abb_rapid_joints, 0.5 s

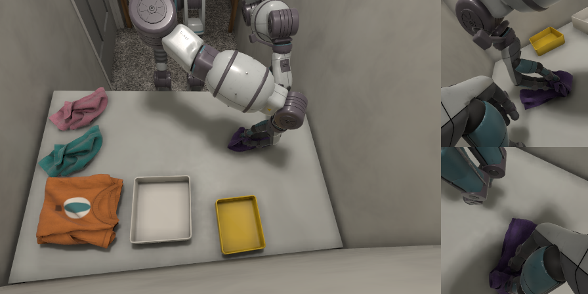R joints 77 -12 -86 46 65 -88 -14, 647 216 47, -19 -68 -71, 20 68 -71, 0, tips 23 44 154, 33 65 155, 6 61 155. L joints 6 19 6 131 11 -90 18, 510 320 113, 0 0 -100, -98 -21 0, 42, tips 21 -27 153, 30 -89 155, 6 -89 155. Torso joints 549. Base. Camera 1018 -44 822, -40 18 -90, 15 98 13
T_ROB_R: MoveAbsJ [77.3,-12.4,-86.4,46.2,64.5,-87.9,-13.7], vmax, fine, tool0;
T_ROB_R: g_MoveTo 0.0;
T_ROB_R: Set_thumb [22.7,44.5,154.3];
T_ROB_R: Set_index [32.6,64.6,154.7];
T_ROB_R: Set_middle [6.0,60.9,154.8];
T_ROB_L: MoveAbsJ [6.2,18.5,5.7,131.0,10.5,-90.2,17.5], vmax, fine, tool0;
T_ROB_L: g_MoveTo 41.6;
T_ROB_L: Set_thumb [21.2,-27.1,153.3];
T_ROB_L: Set_index [29.8,-89.0,154.9];
T_ROB_L: Set_middle [5.8,-89.1,154.8];
Set_torso [549.1];
Set_base [0.0,0.0,0.0];

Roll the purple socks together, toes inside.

T_ROB_R: MoveAbsJ [76.4,-7.6,-84.5,54.2,64.2,-84.4,-12.2], vmax, fine, tool0;
T_ROB_R: g_MoveTo 31.5;
T_ROB_R: Set_thumb [21.6,29.7,152.7];
T_ROB_R: Set_index [30.0,85.4,154.4];
T_ROB_R: Set_middle [5.6,80.6,153.2];
T_ROB_L: Set_thumb [21.2,-27.2,153.2];
Set_base [0.2,0.0,0.0];
